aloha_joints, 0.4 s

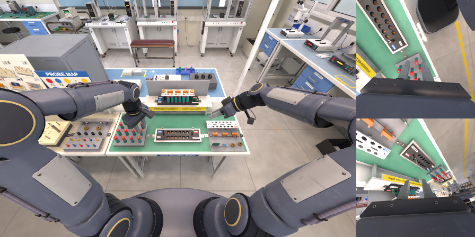R joints 20 16 15 102 20 52 -68, 474 -174 219, 22 61 -76, -78 57 23, 32. L joints -26 19 -17 105 -16 62 75, 419 180 183, 0 0 -100, -84 54 0, 30. Torso joints 537. Base. Head 0 50. Camera 49 0 696, 64 0 -77, 0 -100 0
[-0.459, 0.326, -0.302, 1.832, -0.280, 1.078, 1.312, 0.27, 0.355, 0.281, 0.263, 1.786, 0.343, 0.915, -1.195, 0.29, 0.537, 0.000, 0.000, 0.000, -0.001, 0.871]

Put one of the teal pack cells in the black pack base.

[-0.384, 0.441, -0.417, 1.871, -0.235, 0.873, 1.576, 0.27, 0.518, 0.604, 0.412, 1.604, 0.508, 1.025, -1.786, 0.29, 0.537, 0.000, 0.000, 0.000, -0.002, 0.871]
